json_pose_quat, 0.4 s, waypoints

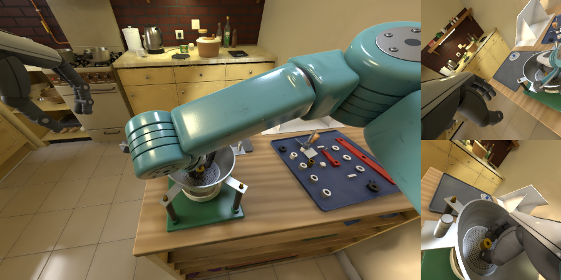R 420 35 977, 5 1 -100, 87 -50 4, 29, tips 15 24 124, 23 69 126, 6 68 125. L 382 244 1163, 0 -1 -100, -99 14 0, 35, tips 15 -22 124, 24 -72 125, 6 -72 125. Base. Camera 180 3 1299, 74 2 -67, 3 -100 0
{"right": {"position": [0.420, 0.035, 0.977], "rotation": [0.008, 0.865, 0.501, 0.025], "gripper": 0.029, "thumb": [0.015, 0.024, 0.124], "index": [0.023, 0.069, 0.126], "middle": [0.006, 0.068, 0.125]}, "left": {"position": [0.382, 0.244, 1.163], "rotation": [0.001, 0.657, -0.754, 0.003], "gripper": 0.035, "thumb": [0.015, -0.022, 0.124], "index": [0.024, -0.072, 0.125], "middle": [0.006, -0.072, 0.125]}, "base": [0.000, 0.000, 0.000]}

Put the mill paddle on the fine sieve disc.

{"right": {"position": [0.428, 0.015, 1.037], "rotation": [0.009, 0.865, 0.501, 0.023], "gripper": 0.007, "thumb": [0.016, 0.036, 0.122], "index": [0.023, 0.061, 0.125], "middle": [0.006, 0.062, 0.124]}, "left": {"middle": [0.006, -0.073, 0.125]}}
